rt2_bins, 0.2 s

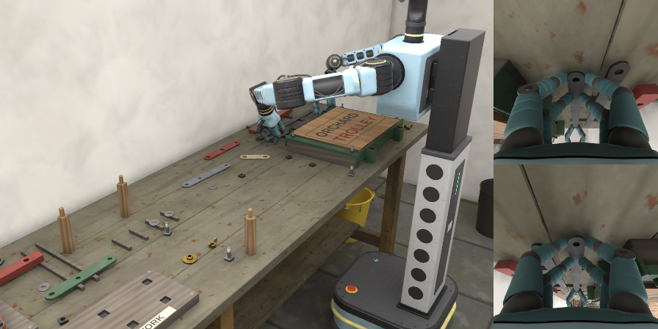R 489 -198 843, 2 41 -91, -100 2 -1, 20, tips 18 -17 131, 19 19 131, -19 12 131, -19 -10 132. L 494 161 843, 0 -41 -91, 100 -2 0, 18, tips 19 17 130, 19 -17 131, -19 -11 131, -19 11 131. Base. Camera -525 1703 1593, 54 -72 -42, -80 -59 -1

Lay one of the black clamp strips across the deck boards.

0 128 128 129 128 128 128 248 128 133 125 128 121 124 128 121 123 128 135 123 128 128 129 128 128 128 248 128 128 128 128 128 128 128 128 128 128 128 128 128 128 128
